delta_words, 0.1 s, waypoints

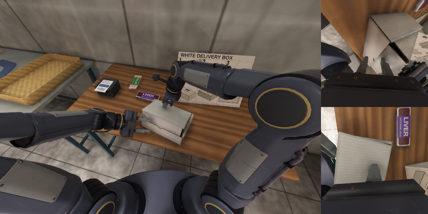R 23 463 399, -25 96 7, 25 0 97, 0. L -59 486 291, 83 52 18, 20 -59 78, 37. Base. Head -3 50. Camera 579, 0 77 64, 100 0 0

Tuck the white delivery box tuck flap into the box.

R right 1 down 17 near 3 tipaway 0 L left 34 up 22 near 4 tipnear 1 cw 1 open 1 B500500500 E499500
